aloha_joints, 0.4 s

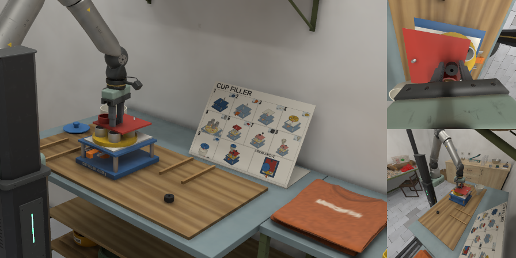R joints 98 27 -1 116 0 37 -113, -27 -447 975, -1 1 -100, -26 97 1, 36. Torso joints 594. Base. Camera -1266 688 1590, 58 -73 -35, -77 -64 5
[1.705, 0.475, -0.013, 2.026, -0.003, 0.646, -1.975, 0.33, 0.594, 0.000, 0.000, 0.000]

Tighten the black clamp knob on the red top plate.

[1.817, 0.479, 0.126, 2.025, -0.105, 0.641, -2.450, 0.33, 0.594, 0.000, 0.000, 0.000]
